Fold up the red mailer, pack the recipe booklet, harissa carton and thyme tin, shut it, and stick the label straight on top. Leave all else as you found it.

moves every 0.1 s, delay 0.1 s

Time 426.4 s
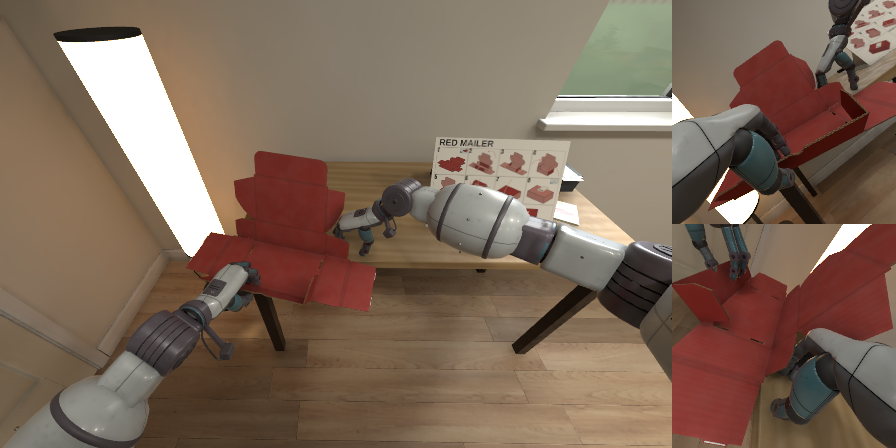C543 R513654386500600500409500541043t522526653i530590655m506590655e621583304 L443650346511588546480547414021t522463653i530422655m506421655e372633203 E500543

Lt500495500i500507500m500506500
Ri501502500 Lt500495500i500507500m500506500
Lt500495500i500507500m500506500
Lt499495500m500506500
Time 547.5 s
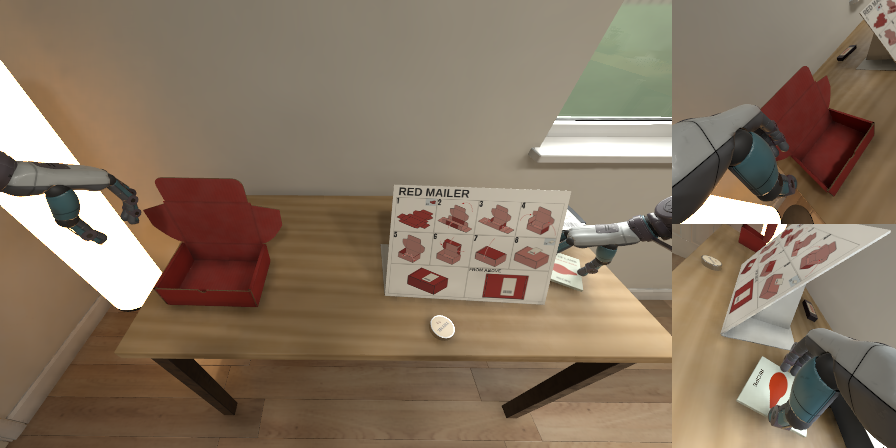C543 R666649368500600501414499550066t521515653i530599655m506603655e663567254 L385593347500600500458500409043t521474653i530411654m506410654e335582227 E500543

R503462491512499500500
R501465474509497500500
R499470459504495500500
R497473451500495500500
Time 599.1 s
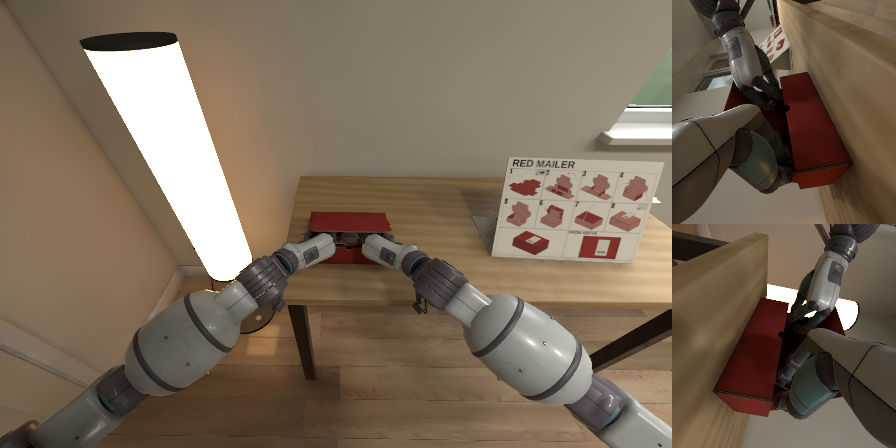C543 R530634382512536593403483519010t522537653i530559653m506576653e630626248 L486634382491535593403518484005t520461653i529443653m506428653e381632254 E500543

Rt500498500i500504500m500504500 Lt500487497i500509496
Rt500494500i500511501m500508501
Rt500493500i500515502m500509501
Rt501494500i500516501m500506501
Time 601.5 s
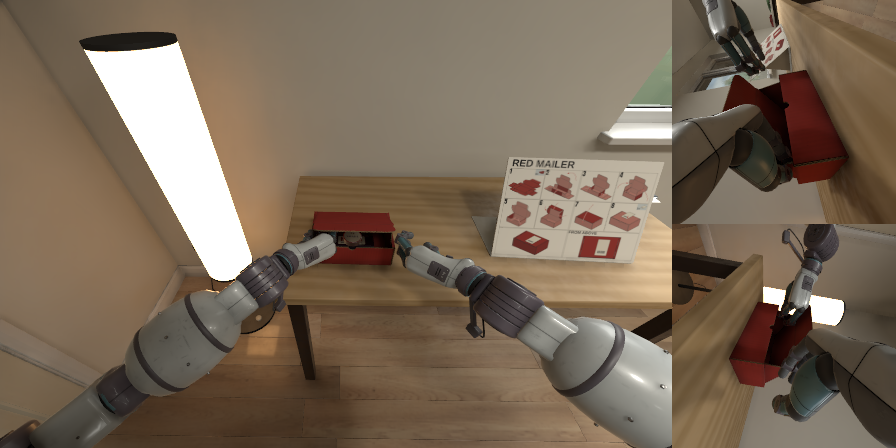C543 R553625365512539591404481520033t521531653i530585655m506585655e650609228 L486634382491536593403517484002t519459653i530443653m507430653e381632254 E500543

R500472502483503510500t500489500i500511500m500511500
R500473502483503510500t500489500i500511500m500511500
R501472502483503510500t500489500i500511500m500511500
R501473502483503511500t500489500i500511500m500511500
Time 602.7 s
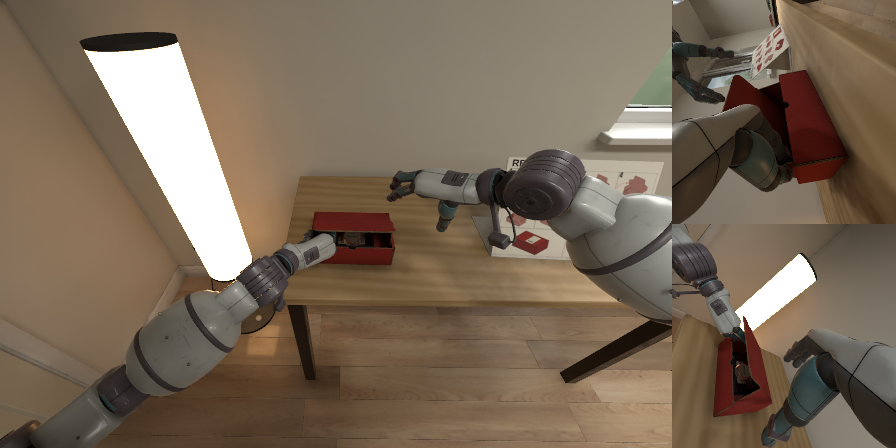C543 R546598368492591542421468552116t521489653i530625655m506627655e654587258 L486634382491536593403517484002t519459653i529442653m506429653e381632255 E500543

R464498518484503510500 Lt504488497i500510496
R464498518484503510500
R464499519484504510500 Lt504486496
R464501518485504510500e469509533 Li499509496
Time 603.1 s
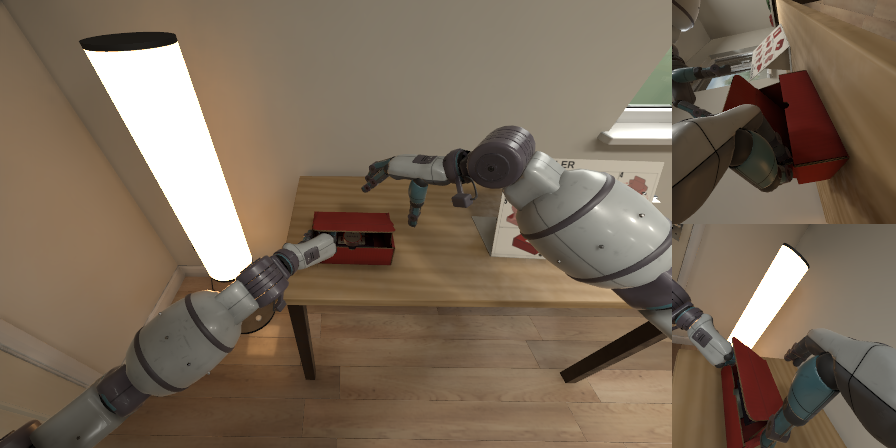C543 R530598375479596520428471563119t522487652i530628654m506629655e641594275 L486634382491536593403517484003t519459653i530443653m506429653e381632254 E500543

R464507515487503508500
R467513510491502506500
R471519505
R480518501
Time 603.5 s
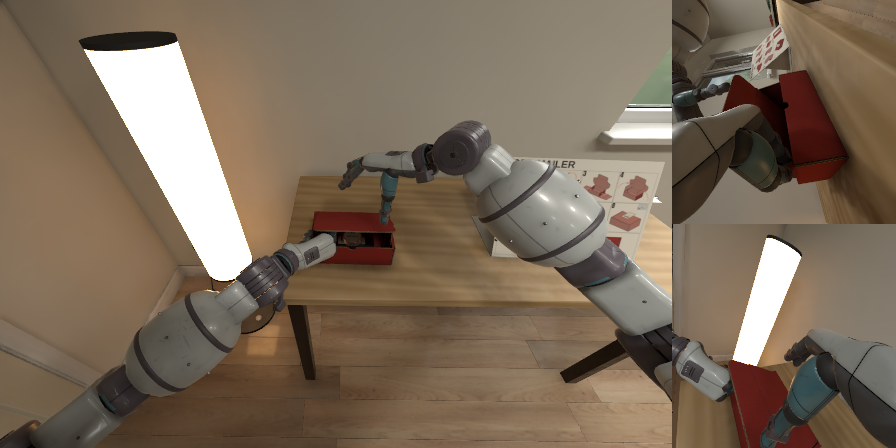C543 R516601379470595504433476570119t522487652i530628654m506629655e628598287 L486634382491536593403517484003t519459653i529443653m506429653e382632254 E500543

hold
R499502500
hold
hold
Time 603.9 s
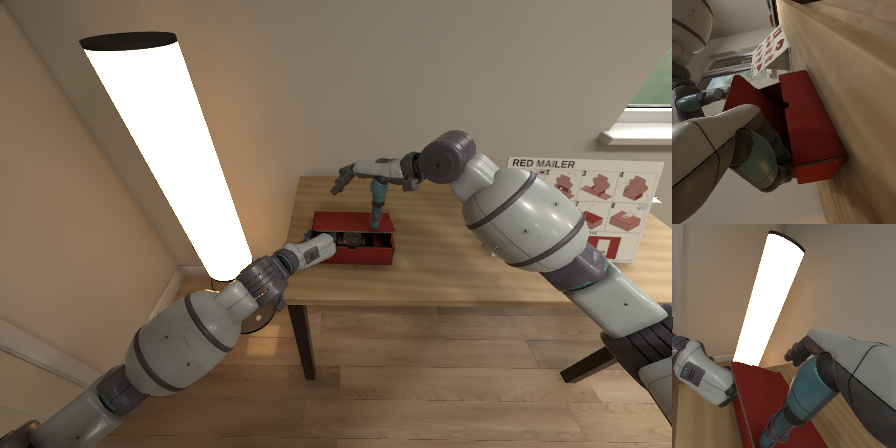C543 R512605379470595505433475570119t522487652i530628654m506629655e625601288 L486634382491536593403517484003t519459653i529443653m506429653e381632255 E500543

hold
hold
R499501500t499499500
hold
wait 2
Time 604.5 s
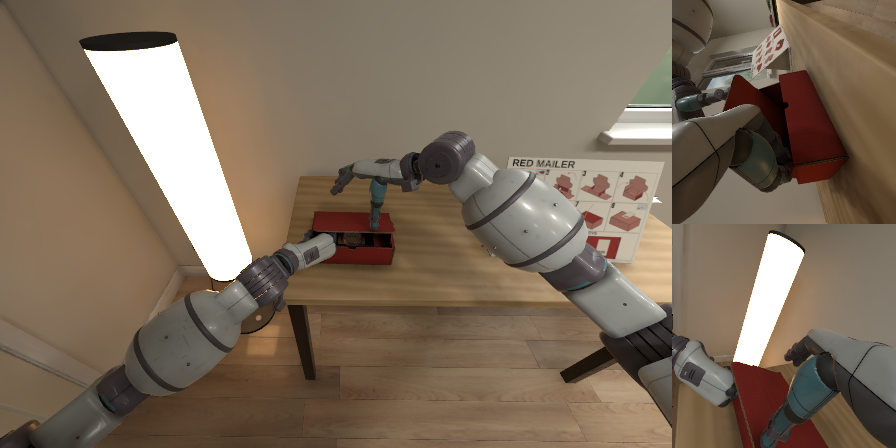C543 R512605379470595505433475570119t521487652i530628654m506629655e625602288 L486634382491536593403517484003t519459653i529443653m506429653e381632254 E500543

Lt503490498i500507497
Lt501497499i500502499
Lt500501500i500499500
Lm500499500
Li500498501m500498500
Rt501500500 Lt501500500i500497501m500498500
Lt501502499i500491502m500496500
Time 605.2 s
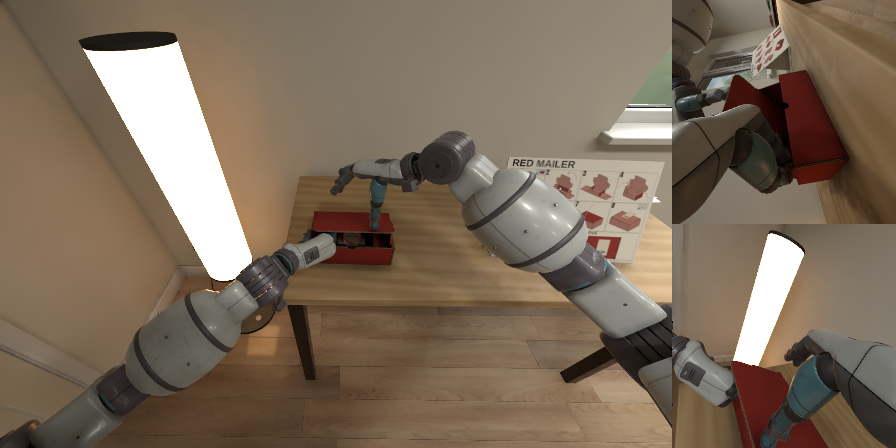C543 R512605379470595505433475570119t521487652i530628654m506629655e625602288 L486634382491536593403517484006t518462653i529443653m506428653e381632254 E500543

Lt502506499i500488501m500493500
Lt502509499i500477500m500489501
Rt500501500 Lt502507500i501479499m500490501
Lt501502501i501485500m500494501
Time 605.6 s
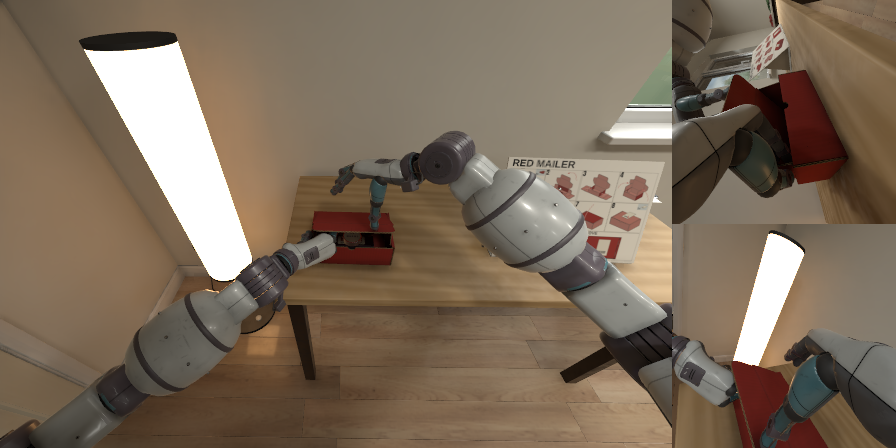C543 R512605379470595505433475570119t522487652i530628654m506629655e625602288 L486634382491536593403517484020t520467653i529432654m506420653e381632254 E500543

Lt501499501m500499501
L500499498t500497501
L500496487t500498500m500502500
L498492476500501500500
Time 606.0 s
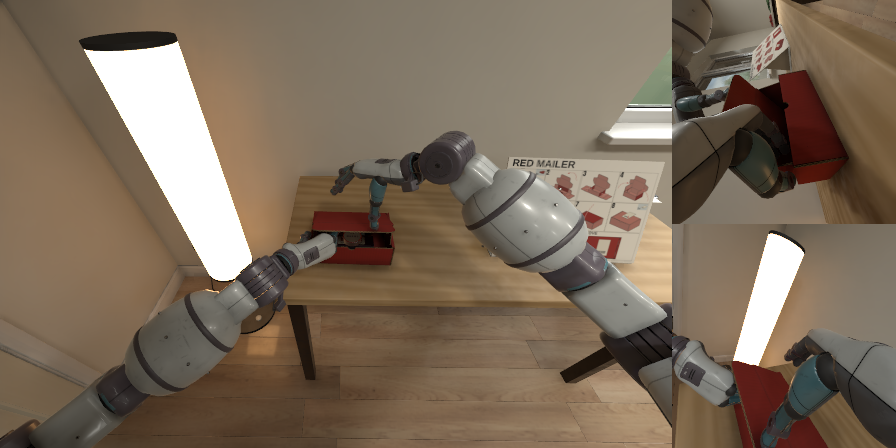C543 R512605379470595505433475570119t521488652i530628654m506629655e625602288 L486634382491536593403517484032t521469654i530417654m505415655e381632254 E500543

L488490472500502500500
L476490475
Rt500499500 L464491481
L457491486499500500500
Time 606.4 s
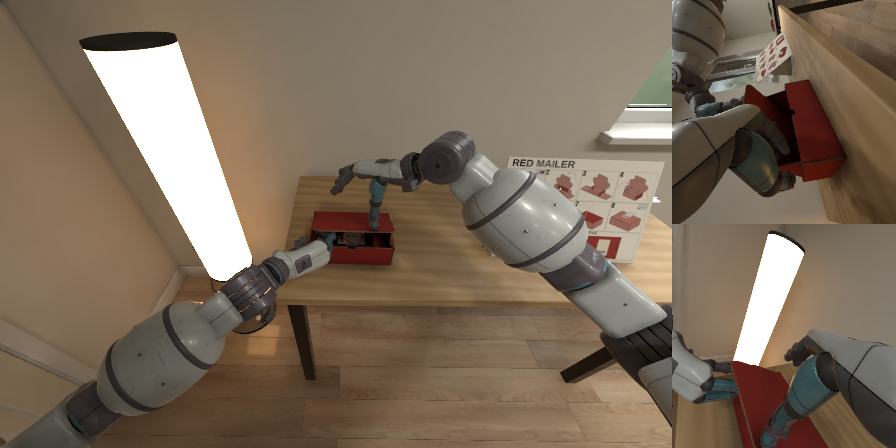C543 R512605379470595505433475570119t521488652i530628654m506629655e625602288 L481630372493536593403517486030t521467653i530417654m505416654e373629247 E500543

L459487496494501500500
Rt500500499 L468483505489501500500
Rt501499499 L478480514485501500500e471449531
Rt500499500 L487480518482501500500e483456537
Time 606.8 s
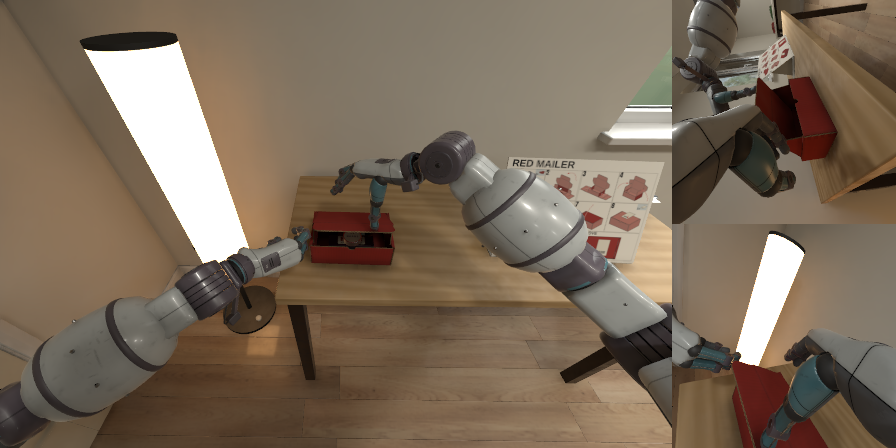C543 R512605379470595505433475570119t521487652i530628654m506629655e625602288 L466625369494543590402516486030t521467653i530417654m505416654e357613246 E500543

Rt500500501 L491479521480502500500e490458540
R500502499 L492479521480502499500e494460540
R499511495 L493479521480502499500
R498521491500501500500 L496482521480502500500
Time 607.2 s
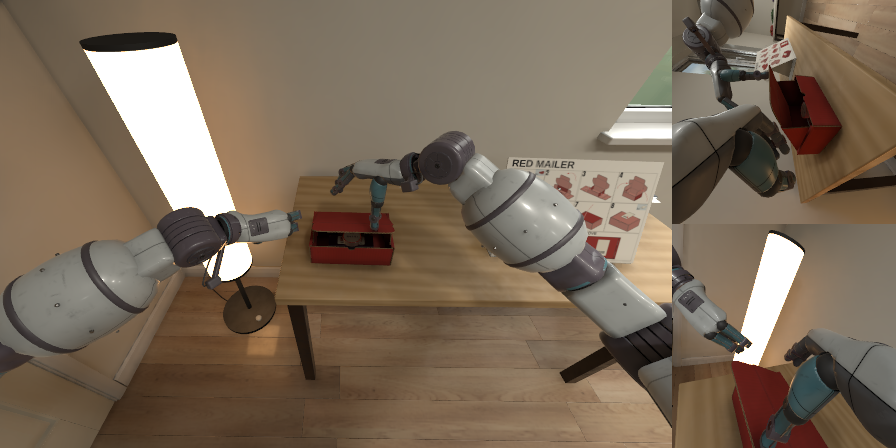C543 R512605379470595505433475570119t521486652i530628654m506629655e625602288 L461618377495565576402512484030t521467653i530417654m505416654e351595261 E500543

R499525489 L503486524480502500500
R499525488500501500500t501501500 L511493526480502499500
R498526491499501499500 L521500530480501499500
R495524495497500498500 L527505533480501500500
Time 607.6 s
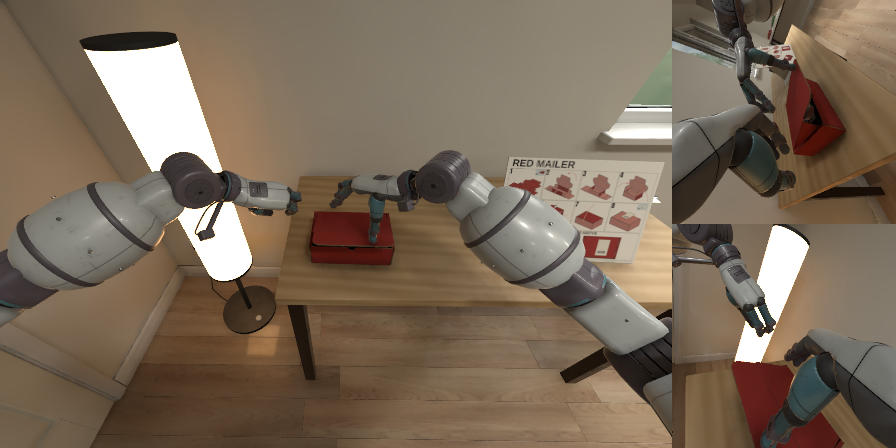C543 R511614375471595505434476571119t521487652i530628654m506629655e626606283 L462614385498583555402508484030t521467653i530417654m505416654e357587277 E500543

R494524497496499496500 L531509534480502500500
R494523499495499496500 L531510534481502500500
R494523499495499496500 L531509534481501500500
R493521499496499496500 L531509533481501500500
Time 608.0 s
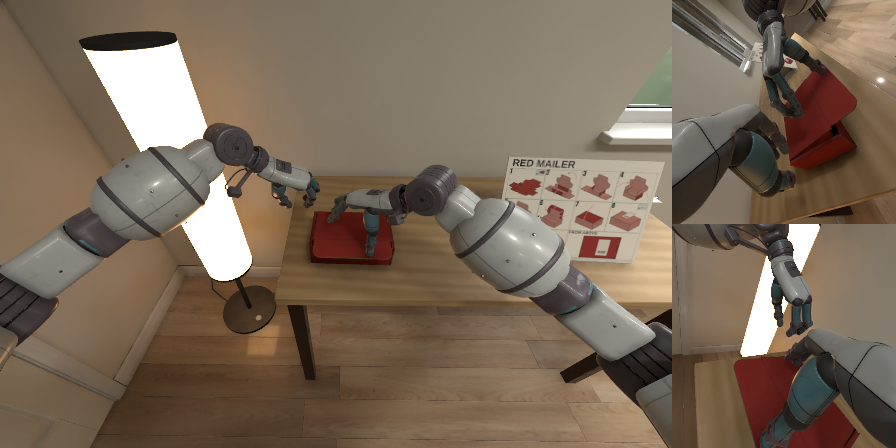C543 R509624373475597499432483572119t521486652i530628654m506629655e623608283 L474617398499596529401504484030t521467653i530417654m505416654e376587298 E500543

R495520498497499496500t501501501 L531509534482501500500
R496518498t501502501 L531510534482501501500
R498513498501501501500 L529510531483501501500
R501507498503501503500 L527509528485501500500
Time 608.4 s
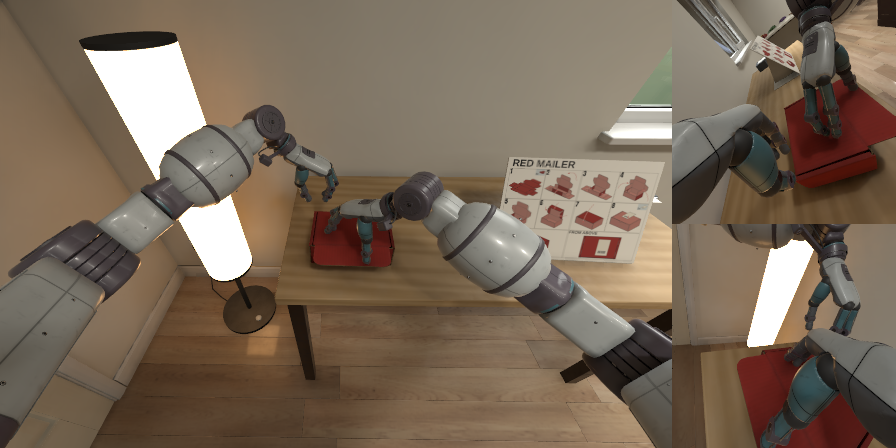C543 R507633372480598494431490571119t521487652i530628654m506629655e620610285 L487621411500600502401500486030t521467653i530417654m505416654e402582317 E500543

R502504498504501504500 L527510523488501500500e565477526
R502505498504501504500 L531513518490501501500e565474520
R501506498504501504500 L535516513492500501500e565477515
R502506499505501505500 L539518506e553488509
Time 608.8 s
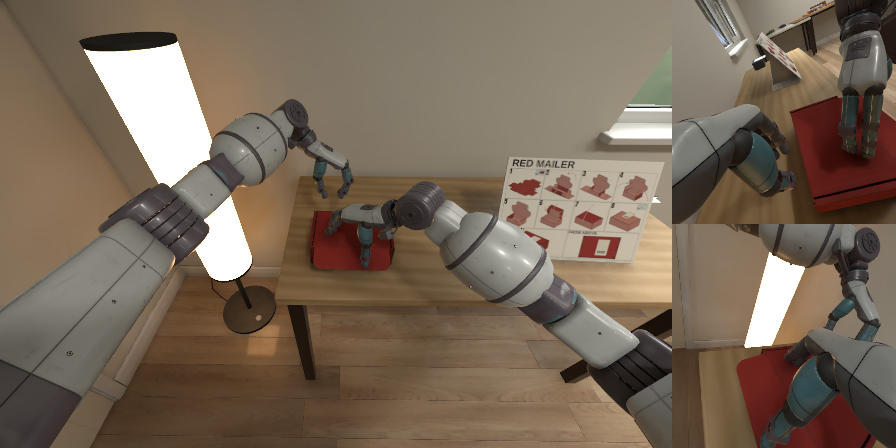C543 R508634372476597499432484572119t521487652i530628654m506629655e622612281 L499626419500598481401498489030t521467653i530417654m505416654e431573328 E500543

R502507499505502505500t501502501 L540520499499500501500
R502508499505502505500m499500500 L538521495
R502509498505502505500 L533521493
R503509498505502506500t501502501 L520521490
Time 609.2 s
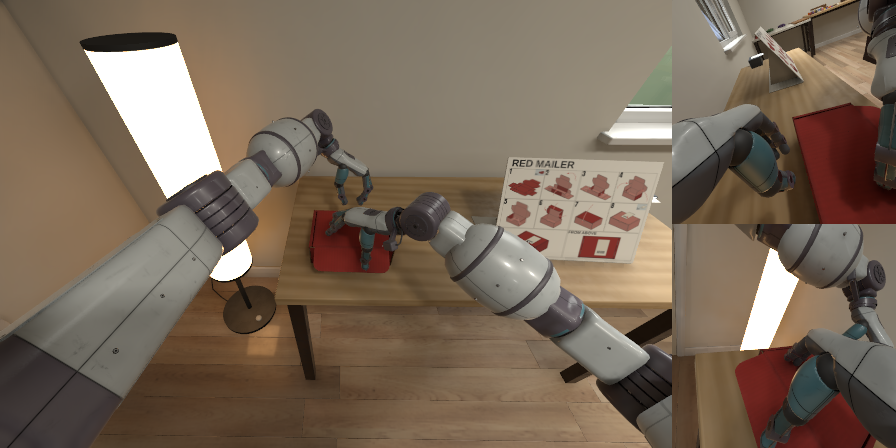C543 R508636372471596505434476571119t521487652i530628654m506630655e624615276 L515633419499597477401497489030t521467653i530417654m505416654e450570330 E500543

R503508499505501506500m499499500 L507520489
R502508499505501505500m499498500 L499512493
R502508499505502505500m499498500
R503508499505502505500t499501500m500497500 L500500500
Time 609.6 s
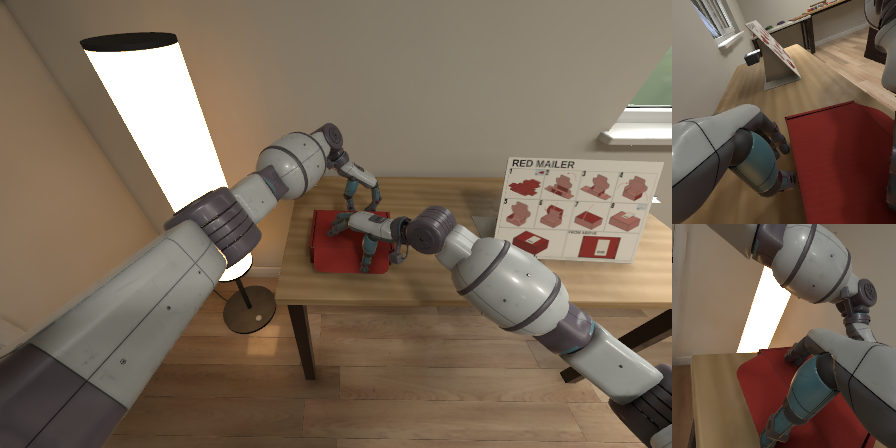C543 R509637371465593512437467570119t522488652i530628654m506631654e626617270 L521641415499597477401496489030t521467653i530417654m505416654e449577328 E500543

R504508499505502506500
R503508499505501506500m500497501
R502508499505501505500m500497501
R502507499505501505500
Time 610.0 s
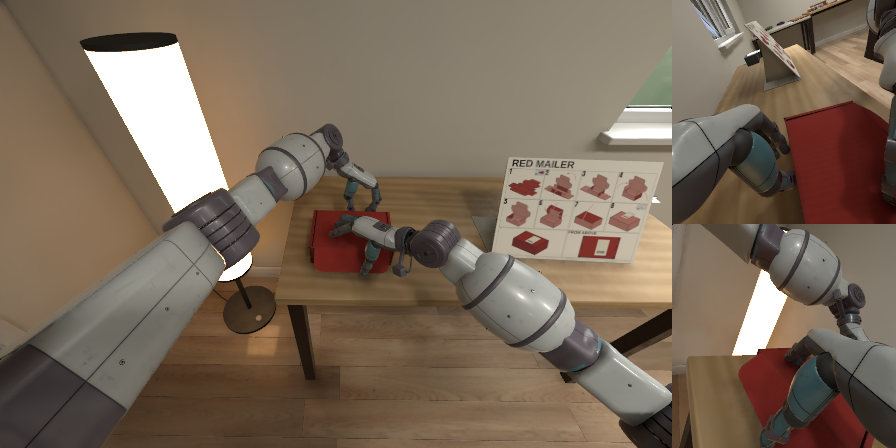C543 R509639371458589519441458569119t523489653i530628654m506630654e628620264 L520641415499597478401497489030t521467653i530417654m505416654e448577328 E500543

R503507499504501505500t498499499
R502504500503501503500m500499500
Rt497501499 Lt501500500
hold
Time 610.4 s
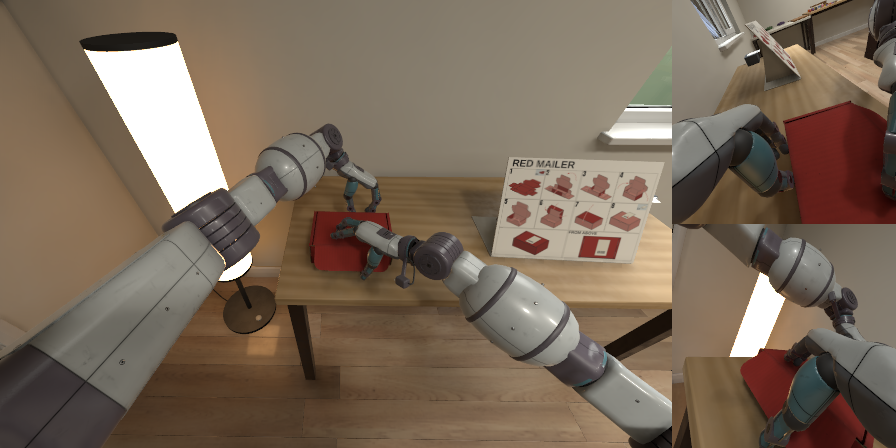C543 R510641370454586524445452568119t523487652i530628654m506629654e628622259 L520641415499597477401497489030t521467653i530417654m505416654e448577328 E500543

Rt496503500 Li500500501
Rt497499500i500499500
R501500501t498502501i500497501m500498500 Lt502500500
R499498502501497500500t499506502i500495502m500496501 Li500501500
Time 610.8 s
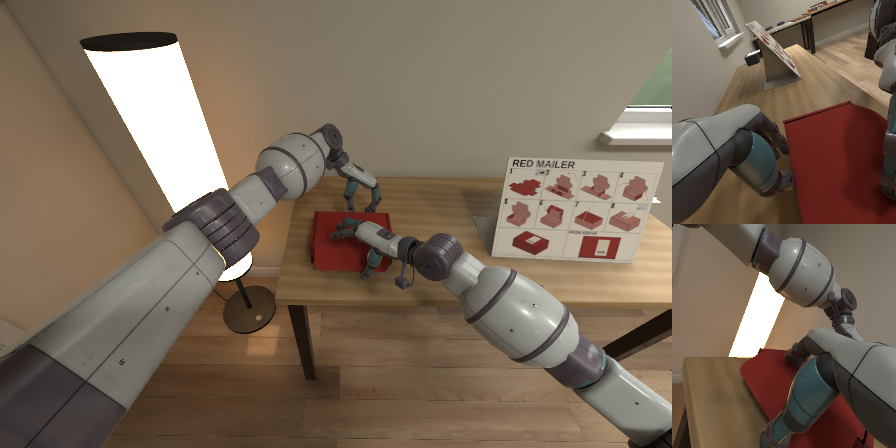C543 R510641370454585524445451568119t523487651i530627655m506629654e628622259 L520641415499597478401497489030t521467653i530416655m505416654e449577328 E500543

R497496503501495500500t499509502i500496501
R497493504501494500500
R498492504501494500500t496510503i500495500m500494500
R500492503503495501500t494507502i500497499 Li501500499
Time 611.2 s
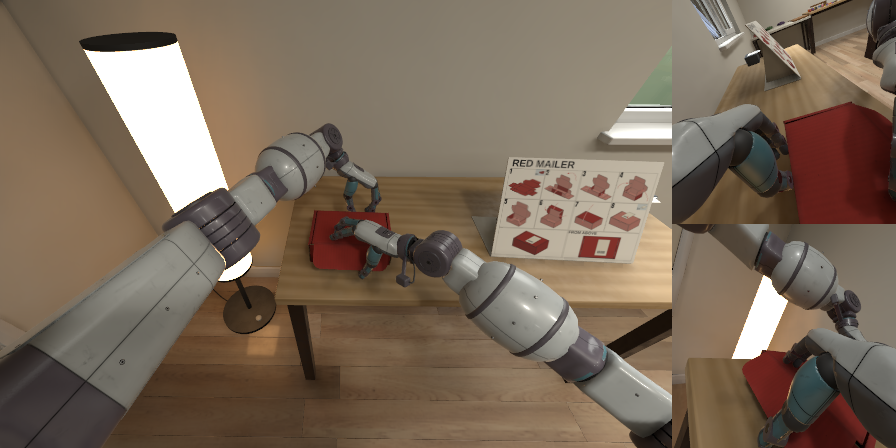C543 R509640370453585522442451565115t526488652i530621656m506626655e629620262 L520641415499597478401497489030t520467653i529417655m505416654e449577328 E500543

R501492501504496503500t493506502i500500499m500497499 Lt504500500
R501493500504496504500t493505501m500500499
R501492501505496504500t496504501i500502500e509489503
R502492502505496504500t495503500i500507499m500505500e508490503 Lt505501500
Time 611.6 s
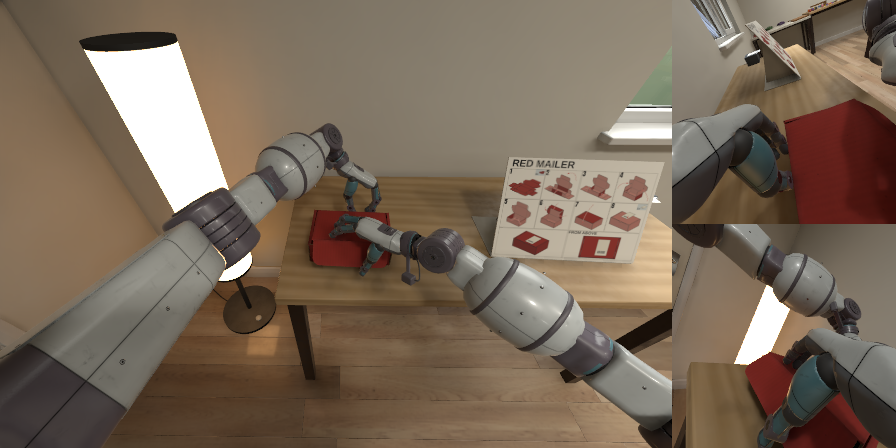C543 R509638370449583523440447560113t525487652i530619655m506622654e632617263 L520641415499597478401497489030t520467653i530417654m505416654e449577328 E500543

R502492502505496503500t495501500i500508499m500507500e506492502
R501495501503497502500t494501500i500507499e503496501 Lt505501501
Rt493502500m500503500e502497502 Lt503500500
Rt492505501 Lt501496500i500502500m500501500
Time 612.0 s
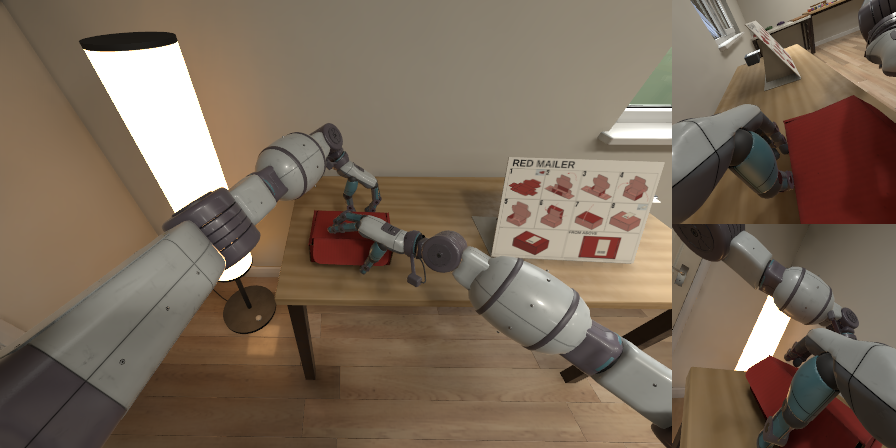C543 R509635370444579525440441555119t525484651i530628654m506628654e634614263 L520641415499597478401497489030t521467653i530417654m505416654e449577328 E500543

Lt501493499i500504500m500502500
R500500500500500500500t492506501 L500500500i500504499
Lt502494499i500505499m500502500
Rt494506501 Lt501497499
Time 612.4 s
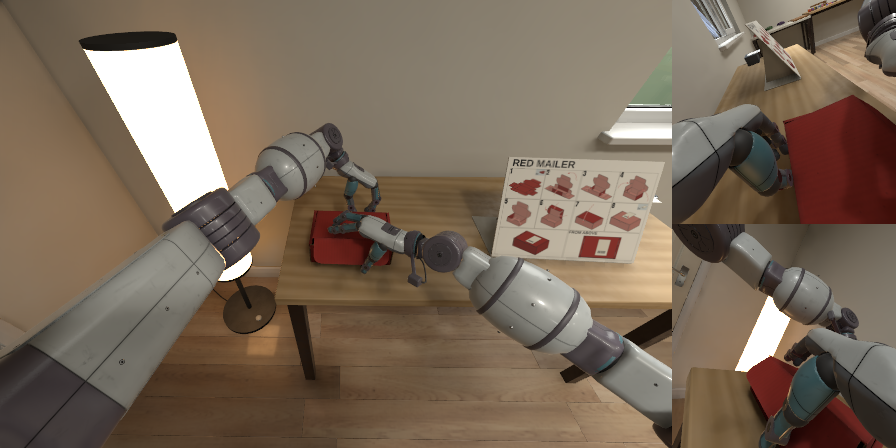C543 R509635370444579525441441555119t522485651i530627654m506629654e634614263 L520641415499597478401497489025t521463652i530418654m506418654e449577328 E500543

hold
Rt496504501
R501497502501499500500 Lt501502501i500501500m500499500
R502494504503497502500t497504500 Lt501503501i501500500
R503491506505495503500 Lt501504501i500499500
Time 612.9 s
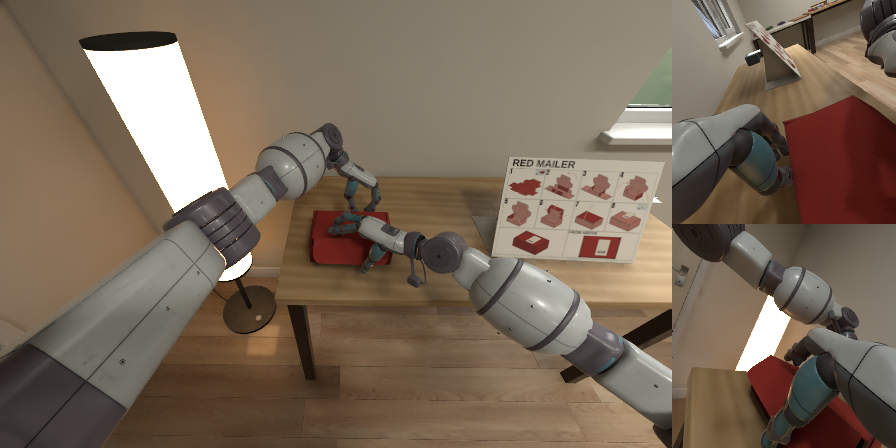C543 R509635370444579524441441555119t520487652i530627654m506629654e634614263 L520640416499597478401497489021t521461652i529419654m506419654e449577328 E500543

R503490506506495503500 Lm500499500
R501491504505495503500e497503501 Lt500504501
R501492503504495503500 Li501499500
R501491505504495502500
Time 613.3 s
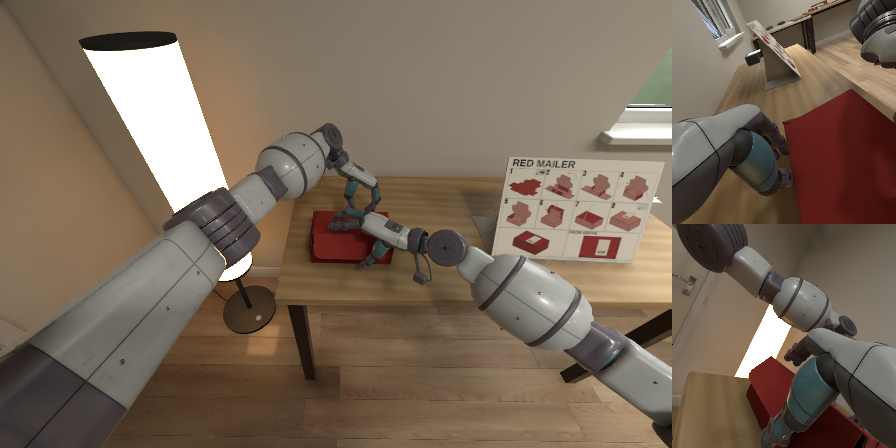C543 R509632371440575526440436548119t521489652i530627654m506629654e634613263 L520641415499597478401497489024t521463652i529419654m505418654e449577328 E500543

R501490507503494501500
R500490508503494501500t496503500 Lt501502500
R500493506t497504500 Lt501502500
hold
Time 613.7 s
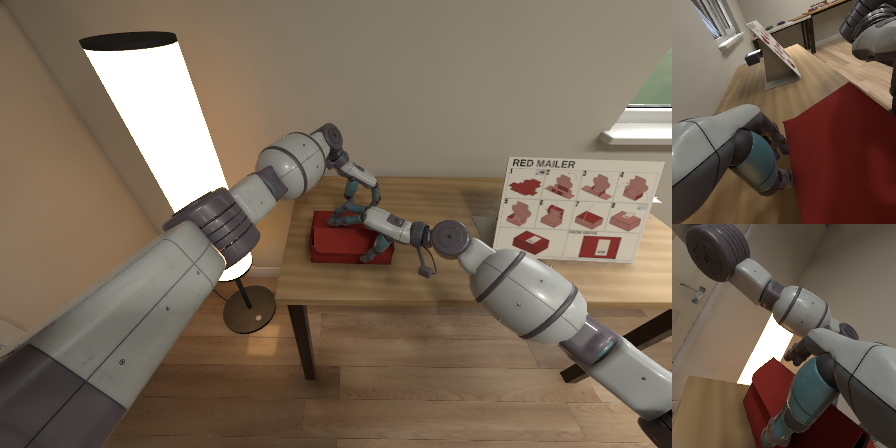C543 R509628373436573524439433541118t521489652i530627654m506629654e631616264 L520640415499597478401497489026t520464653i530418654m505418654e449577328 E500543

hold
hold
Lm500499500
Rt497501500
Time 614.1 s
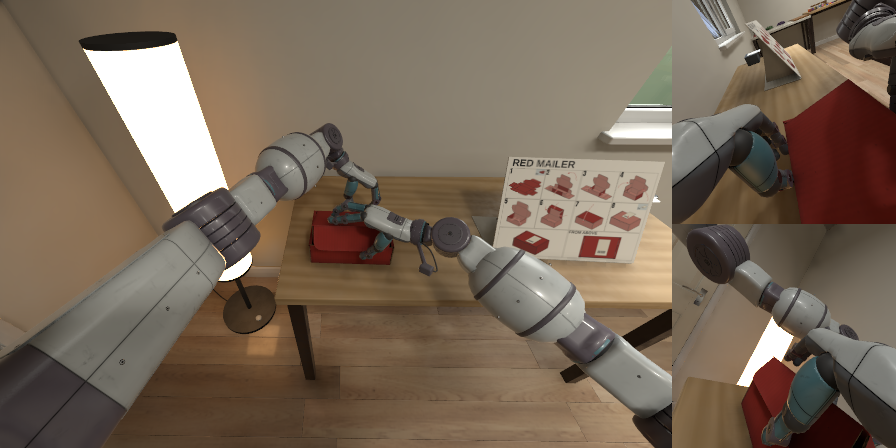C543 R509628374436573524438432540116t521492652i530627654m506629654e631616265 L520641415499597478401497489027t520465653i530418654m505417654e449577328 E500543

hold
hold
Rt498501500
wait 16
Rt498502500
hold
hold
hold
hold
hold
R500497503499499498500
R499494505498499495500
R499492506498499494500
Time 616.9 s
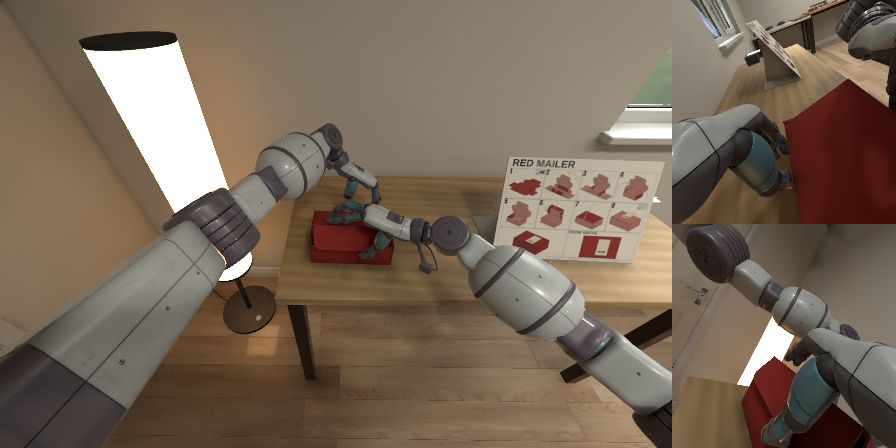C543 R509627374437574523437434540116t522492652i530627654m506629654e631616265 L520641415499597478401497489027t521465653i530418654m505417654e449577328 E500543

R499493505498499494500
R499493505497499494500e504482516
R499493505497499494500e504481516
R499493505498499494500
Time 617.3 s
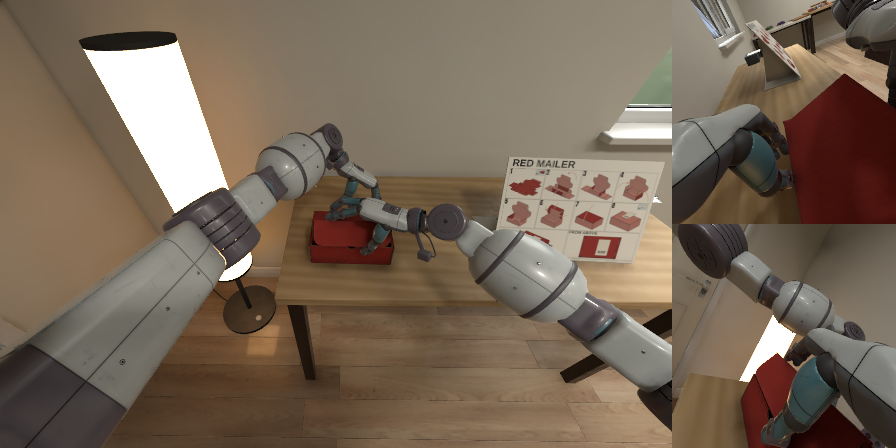C543 R509625376443580519431441543116t523492652i530628654m506629654e633609272 L520641415499597478401497489028t521465653i530418654m505417654e449577328 E500543

R498495504498499494500
R498495505497498493500
R498496505497498493500t495502500
R497496505497498493500t494502500 L500501499
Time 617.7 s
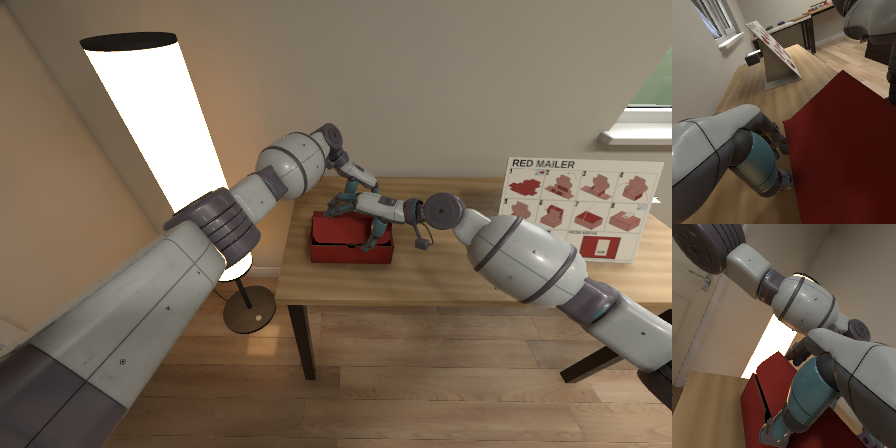C543 R508624377449585515427448544118t525491652i529630653m506629654e633604277 L520640416499597478401497489028t520466653i530418654m505417654e449577328 E500543

R497497505497498492500t492502500 Lm500501500
R497496506497498492500 Lt501500500
R497497506497498491500t491504500i502497501
R498500508497498491500t490504500i502496501
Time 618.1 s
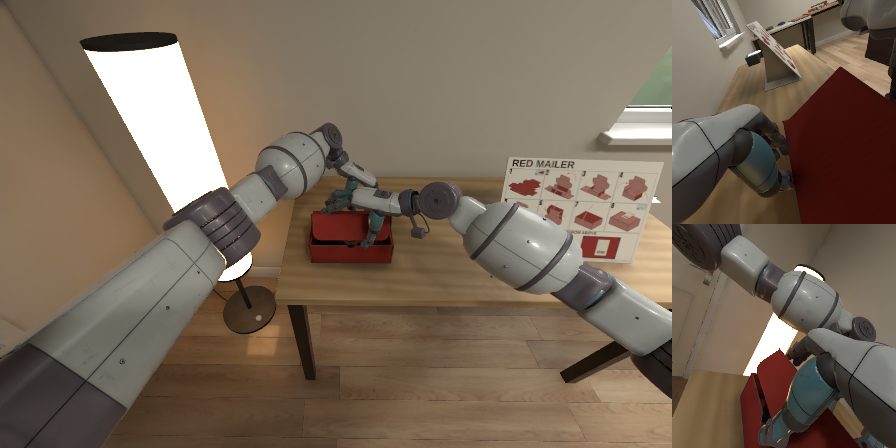C543 R507622379455588512424455546119t526489651i528632652m506629654e632600282 L520640416499597478401497488027t520466653i530419654m505417654e449577328 E500543

R498501510496497490500t490505500i503495502
R498503512496497490500t490505501i502495502
R497502512497498491500t492504500
R498502508497498492500
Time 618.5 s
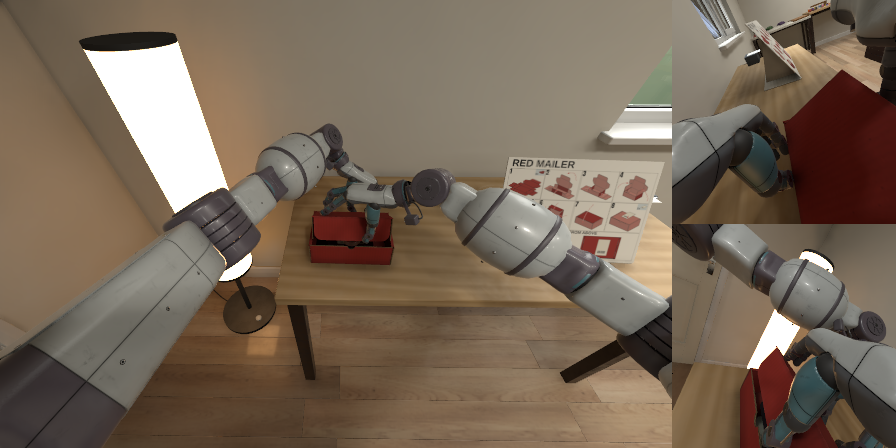C543 R507623382464593507419465547118t520490651i531628654m506629654e628597288 L520641415499597477401497489027t521466653i530418654m505418654e449577328 E500543

R498503505498498493500t495504500
R498506503498498494500t496503500
R498507502498499495500t497502500i499498500
R499504502499499496500
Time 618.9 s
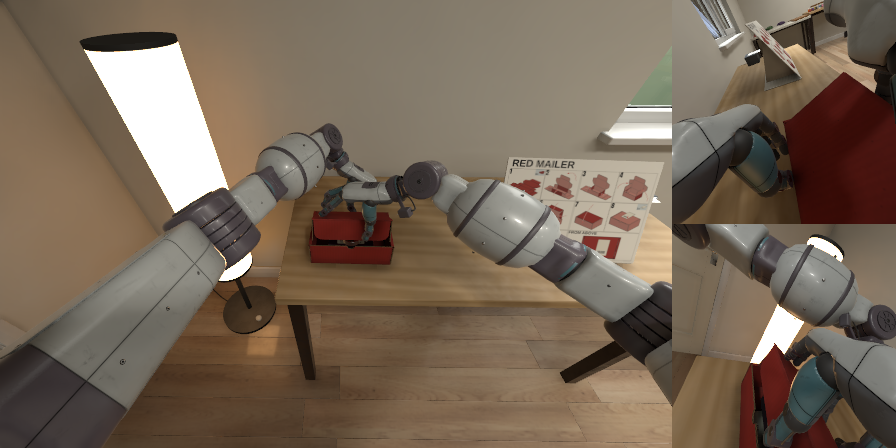C543 R506625383470595503416472546118t519491651i531629654m506629654e625595293 L520641416499597478401497489027t521465653i530418654m505418654e449577328 E500543

Rt498503500
R501502501t498503501
Ri499501499
Rt498503501i499502499
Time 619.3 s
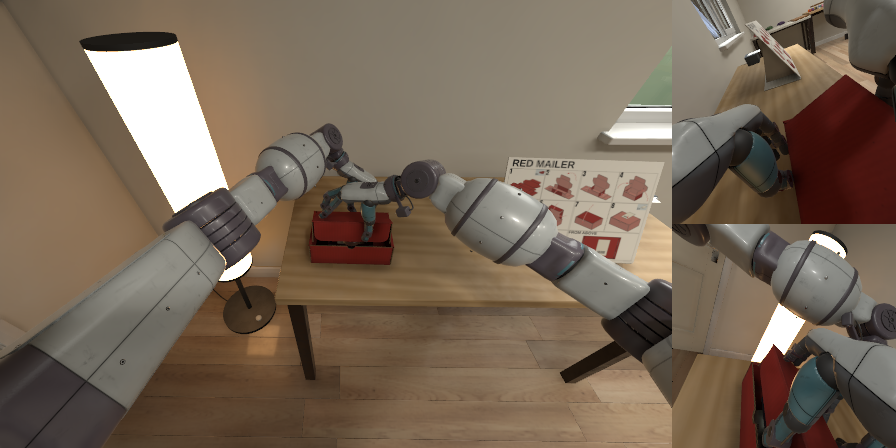C543 R506625383471596503415473546117t520490651i531626655m506629654e624594294 L520641415499597478401497489027t521465653i530418654m505418654e449577328 E500543

R500503501498500497500t498503500i499503499
R498505500498500495500
R496506500498501495500t498503500i499503498
R496506499497501495500
